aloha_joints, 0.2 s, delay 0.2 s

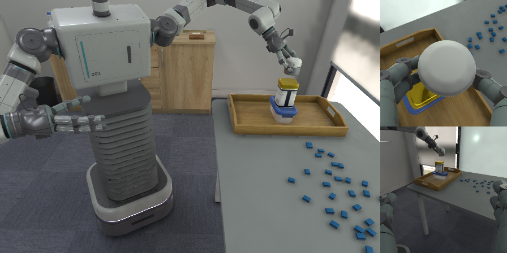R joints 46 37 -7 107 125 -80 41, 575 -147 1068, -7 99 -7, 100 8 2, 126, tips 0 -75 146, 12 74 147, -12 74 147. L joints 59 125 -52 109 -90 39 -59, 494 659 1023, 63 34 -70, 48 -88 0, 54, tips 0 39 145, 12 -31 146, -12 -33 147. Torso joints 167. Camera 1168 -178 1383, -73 39 -56, 47 89 1
[1.028, 2.174, -0.913, 1.904, -1.572, 0.689, -1.027, 0.43, 0.000, 0.039, 0.145, 0.012, -0.031, 0.146, -0.012, -0.033, 0.147, 0.800, 0.654, -0.118, 1.863, 2.184, -1.405, 0.708, 1.00, 0.000, -0.075, 0.146, 0.012, 0.074, 0.147, -0.012, 0.074, 0.147, 0.167]

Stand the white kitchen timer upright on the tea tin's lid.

[1.069, 2.228, -1.052, 1.886, -1.532, 0.605, -1.102, 0.31, 0.000, 0.012, 0.139, 0.012, -0.009, 0.140, -0.012, -0.009, 0.141, 0.801, 0.654, -0.118, 1.861, 2.183, -1.406, 0.708, 1.00, 0.000, -0.075, 0.146, 0.012, 0.074, 0.147, -0.012, 0.074, 0.147, 0.167]
